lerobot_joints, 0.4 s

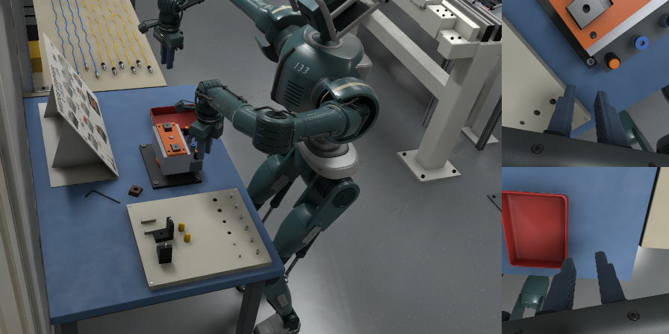R joints 107 74 -99 115 -83 94 -156, 392 -341 164, 1 1 -100, 29 -96 0, 24. L joints 106 26 -108 113 99 -74 34, 380 62 109, 1 0 -100, -76 -65 0, 23. Torso joints 413. Base. Camera 821 1250 1155, -34 -68 -65, -93 34 13
{"right_j1.pos": 106.9, "right_j2.pos": 74.1, "right_j3.pos": -99.4, "right_j4.pos": 114.9, "right_j5.pos": -83.0, "right_j6.pos": 93.7, "right_j7.pos": -156.3, "right_grip.pos": 22, "left_j1.pos": 106.0, "left_j2.pos": 26.2, "left_j3.pos": -108.0, "left_j4.pos": 113.4, "left_j5.pos": 98.8, "left_j6.pos": -74.4, "left_j7.pos": 34.2, "left_grip.pos": 21, "t1.pos": 413.1, "forward.pos": 0.0, "left.pos": 0.0, "turn_left.pos": 0.0}

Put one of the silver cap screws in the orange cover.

{"right_j1.pos": 106.9, "right_j2.pos": 74.1, "right_j3.pos": -99.5, "right_j4.pos": 114.9, "right_j5.pos": -83.1, "right_j6.pos": 93.7, "right_j7.pos": -156.3, "right_grip.pos": 22, "left_j1.pos": 104.1, "left_j2.pos": 42.0, "left_j3.pos": -117.9, "left_j4.pos": 130.3, "left_j5.pos": 86.4, "left_j6.pos": -69.4, "left_j7.pos": 69.3, "left_grip.pos": 19, "t1.pos": 413.0, "forward.pos": -0.1, "left.pos": -0.1, "turn_left.pos": 0.0}
